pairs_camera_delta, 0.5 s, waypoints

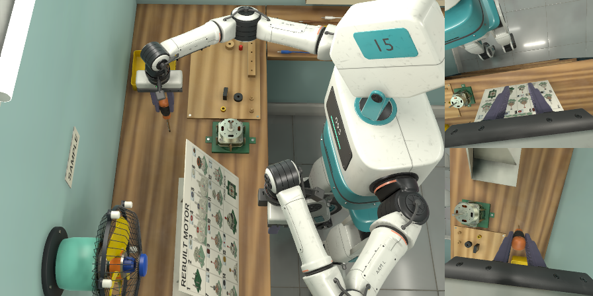R -178 -127 1664, 1 45 89, -100 0 1, 31. L 128 179 1366, 0 46 89, -2 89 -46, 51. Base. Camera 1578, -1 -46 -89

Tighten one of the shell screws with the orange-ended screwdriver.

R: position x=+59 y=-7 z=-53 rotation rx=-1.0 ry=-21.7 rz=-41.9 grip=-9 | L: position x=-1 y=+0 z=+0 | base forward=+0 left=+0 turn_left=+0.0
